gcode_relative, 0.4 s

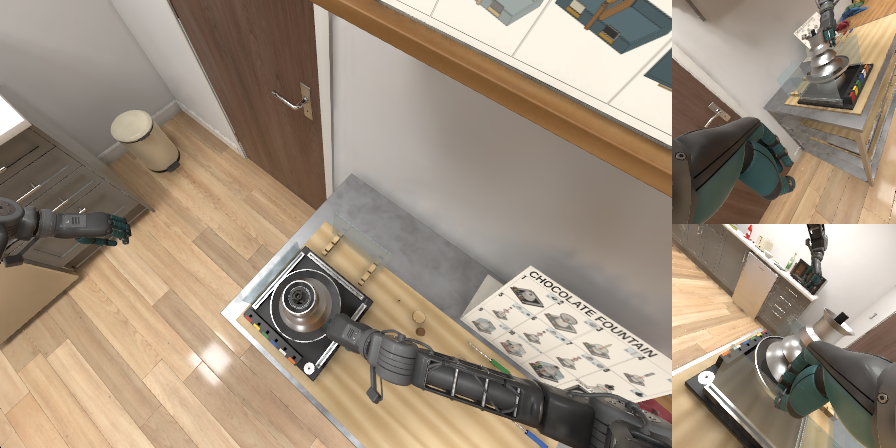R 226 -12 187, 5 4 -100, 49 87 6, 0, tips 15 39 124, 21 54 125, 4 52 124, -12 49 121. L 457 581 261, -1 0 -100, -34 94 1, 14, tips 15 -32 124, 21 -61 125, 4 -61 125, -13 -61 122. Base. Head 0 68. Camera 217 0 984, 37 0 -93, 0 -100 0

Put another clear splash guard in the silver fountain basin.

T1 G91 G1 X0.1 Y0.1 Z-0.5 A0.0 B0.0 C0.0 S9.4
T1 M100 (thumb) 1.1 -16.9 4.5
T1 M100 (index) 0.6 13.2 2.9
T1 M100 (middle) -0.1 7.3 1.3
T1 M100 (ring) -0.7 5.7 1.0
T2 G91 G1 X0.0 Y0.0 Z0.0 A0.0 B0.0 C0.0 S14.1
